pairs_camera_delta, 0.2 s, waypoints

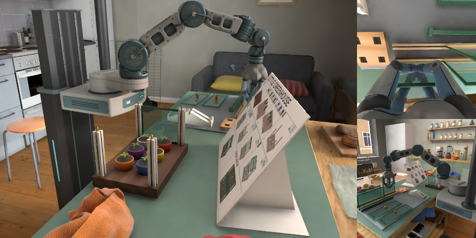R 320 -84 1230, 1 93 37, 91 -16 37, 4, tips 0 -12 156, 12 0 156, 0 11 156, -11 0 156. Base. Camera 1234, 1 -94 -35

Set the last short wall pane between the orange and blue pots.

position x=+0 y=-18 z=-6 rotation rx=-1.5 ry=-0.2 rz=+0.5 grip=-4 thumb thumb_x=+0 thumb_y=+12 thumb_z=-6 index index_x=-19 index_y=+0 index_z=-12 middle middle_x=+0 middle_y=-20 middle_z=-12 ring ring_x=+20 ring_y=+0 ring_z=-13 | base forward=+0 left=+0 turn_left=+0.0
